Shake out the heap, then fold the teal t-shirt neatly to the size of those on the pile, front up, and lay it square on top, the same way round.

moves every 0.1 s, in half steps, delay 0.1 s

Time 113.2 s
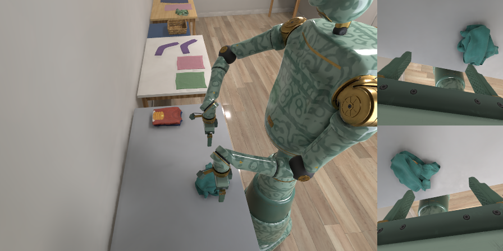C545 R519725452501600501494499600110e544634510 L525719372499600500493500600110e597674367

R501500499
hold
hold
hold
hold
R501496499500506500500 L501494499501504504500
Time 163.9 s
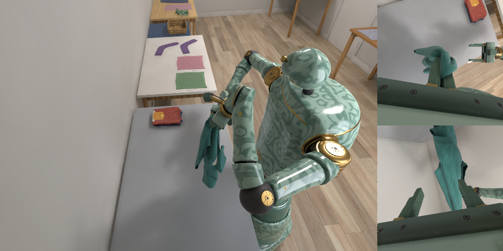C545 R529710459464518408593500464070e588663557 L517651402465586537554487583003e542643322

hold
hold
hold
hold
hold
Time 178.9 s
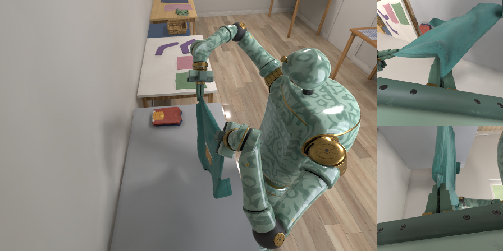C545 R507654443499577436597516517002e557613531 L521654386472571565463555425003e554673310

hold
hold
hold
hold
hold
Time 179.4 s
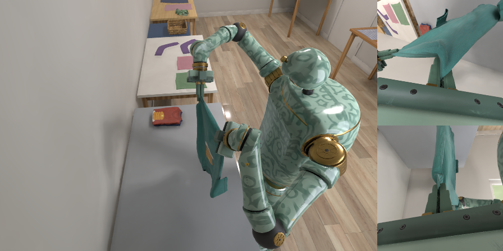C545 R507654443499577436597516517002e557613531 L521654386472571565464555425003e554673310

hold
hold
hold
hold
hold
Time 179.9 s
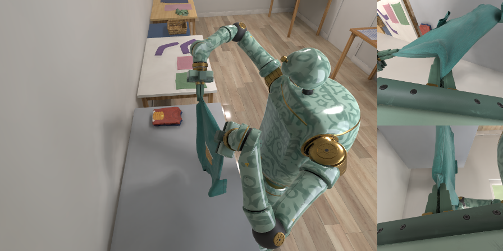C545 R507654443499577436597516517002e557613531 L521654386472571565464555425003e554673310

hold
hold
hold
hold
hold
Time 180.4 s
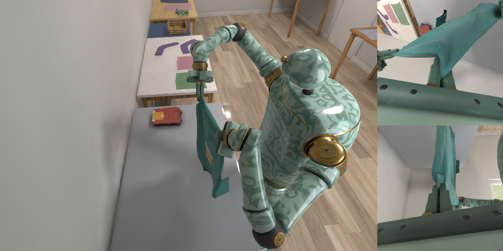C545 R507654443499577436597516517002e557613531 L521654386472571565464555425003e554673310

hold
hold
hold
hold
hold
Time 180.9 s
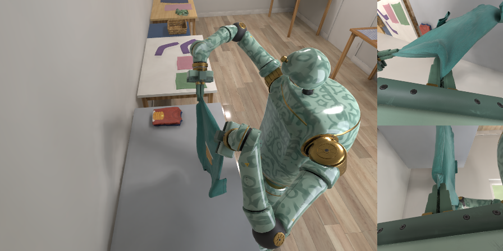C545 R507654443499577436597516517002e557613531 L521654386472571565464555425003e554673310

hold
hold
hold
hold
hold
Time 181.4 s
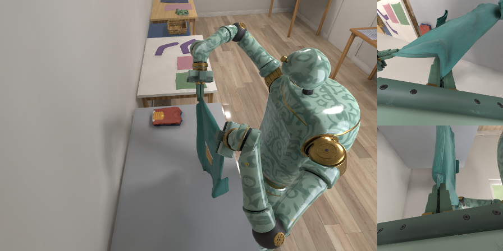C545 R507654443499577436597516517002e557613531 L521654386472571565464555425003e554673310

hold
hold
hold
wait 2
R501498501 L501498501
R501498504 L501498504499502501500 B500500502
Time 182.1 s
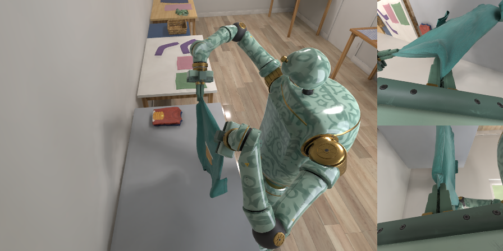C545 R507654443499577436597516517002e557613531 L521654386472571565464555425003e554673310

R501498510 L498500507 B499501504
R501500513501502501500 L496500510500504500500 B499501506
R502500514501504501500 L495498513 B499502508
R502498520500506500500 L494498517500504500500 B499502511
R501498524500506500500 L492500521500506500500 B499502513
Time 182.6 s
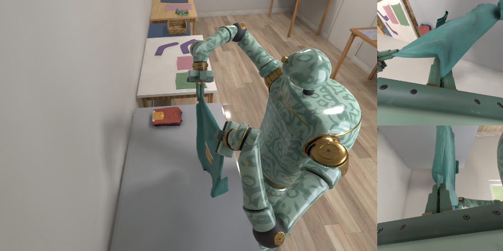C545 R507654443499577436597516518002e557614531 L521654386472571564463554424003e555672311

R502498528500506500500 L491500525501506501500 B498502514
R502500531500506500500e521504519 L488498528501506501500 B498503516
R503498533500506500500e524504522 L491498531500508500500 B498503518
R502498534500508500500e523508525 L488498531500508500500 B498503519
R501500538500508500500e525510526 L485500534500508500500 B497504520
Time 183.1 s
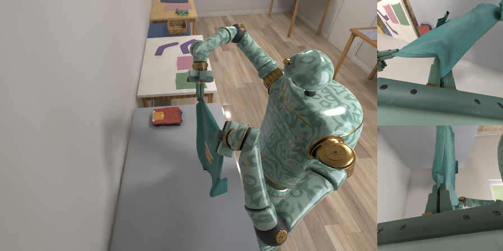C545 R507654443499577436597516518002e556616532 L521654386472571565463554425003e557673312

R502500542500508500500 L486500538500508500500 B497504521
R505498543500510500500 L488498536501510501500 B497504522
R505498543501510501500 L486498538501510501500 B497504523
R503498544500510500500 L485500539500510500500 B497504524
R502500545500510500500 L485498539500508500500 B497504524
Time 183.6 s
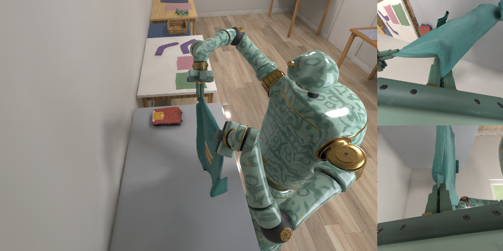C545 R507654443498577436597517517002e555621532 L521654386472571565463555425003e562672314

R502500545500508500500 L485498539500508503500e478504540 B497504524
R503498544500508500500 L485500539499510501500 B497505524
R503498544500510500500 L485500539500510500500 B497505523
R503500541501510501500 L485498536501508501500 B497504522
R502500540501508501500 L486498535501508501500 B497503522
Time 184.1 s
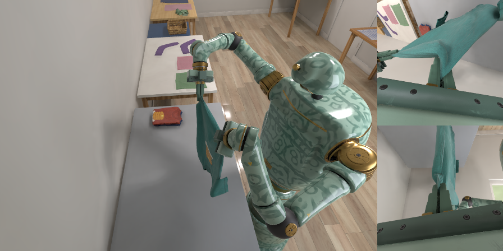C545 R507654443498576436597517517002e554628532 L521654386472571565463554425003e567672317

R502498540500508500500 L488498536500508500500 B498503521
R502498537500508500500 L488498534500508500500 B498504520
R502500534501508499500 L487500529500508500500 B498504518
R504500530501506499500 L490500524500508500500 B498503517
R502498528500506500500 L492498524500506500500 B498502515
